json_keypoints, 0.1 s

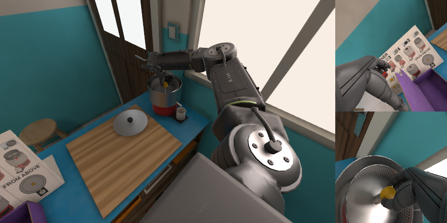R 569 -527 200, 0 1 -100, 21 -98 -1, 25, tips 14 21 104, 18 58 105, 4 59 106, -11 53 102, -23 55 92. L 452 347 363, 0 0 -100, -100 0 0, 81, tips 13 10 103, 18 -89 104, 3 -90 105, -11 -90 102, -24 -88 86. Base. Head -47 47. Camera 109 -58 665, 46 -50 -73, -73 -68 0
{"right": {"points": [569.1, -528.4, 319.7, 564.2, -504.4, 200.0, 573.9, -548.7, 199.4], "thumb": [13.6, 20.7, 104.3], "index": [18.2, 58.4, 105.3], "middle": [3.7, 59.0, 105.5], "ring": [-10.8, 52.8, 102.4], "little": [-23.3, 55.1, 91.9]}, "left": {"points": [451.8, 346.6, 483.4, 401.2, 346.5, 363.5, 501.8, 346.5, 363.3], "thumb": [12.6, 10.4, 103.3], "index": [17.7, -89.1, 104.2], "middle": [3.3, -89.6, 105.2], "ring": [-10.5, -90.1, 102.1], "little": [-23.7, -87.9, 85.7]}, "base": [0.0, 0.0, 0.000], "head": [-0.821, 0.820]}

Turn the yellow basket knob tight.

{"right": {"points": [567.8, -526.7, 319.3, 571.2, -512.0, 199.3, 562.5, -541.2, 199.4], "thumb": [13.1, 33.2, 101.2], "index": [17.2, 50.3, 103.4], "middle": [3.5, 53.1, 103.5], "ring": [-10.8, 53.6, 102.4], "little": [-23.3, 55.7, 91.9]}, "left": {"points": [451.1, 346.4, 483.6, 400.7, 346.3, 363.7, 501.3, 346.3, 363.5]}}
